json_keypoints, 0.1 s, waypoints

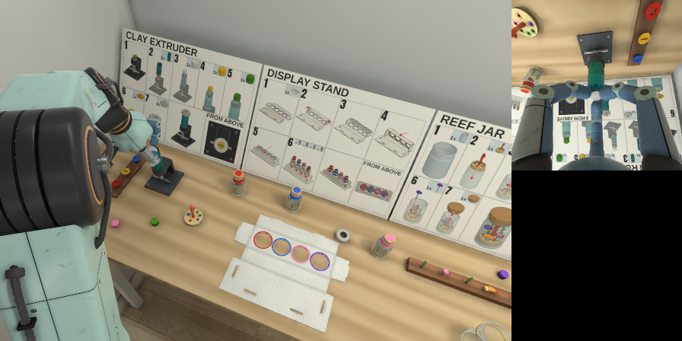R 439 285 141, 37 -3 -93, 53 82 19, 15, tips 0 -17 133, 11 7 134, -14 8 133. Base. Camera 42 -145 755, 57 22 -79, 40 -92 4
{"arm": {"points": [395.1, 288.6, 252.7, 430.0, 271.0, 137.9, 448.6, 299.6, 144.4], "thumb": [0.0, -17.4, 132.6], "index": [11.0, 6.6, 133.5], "middle": [-13.8, 7.9, 132.6]}, "base": [0.0, 0.0, 0.000]}

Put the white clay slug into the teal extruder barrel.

{"arm": {"points": [396.5, 287.3, 251.4, 432.2, 270.7, 136.9, 449.2, 297.0, 142.8], "thumb": [0.0, -17.3, 133.0], "index": [6.6, 4.4, 132.7], "middle": [-14.0, 7.9, 132.5]}, "base": [0.1, -0.1, 0.000]}
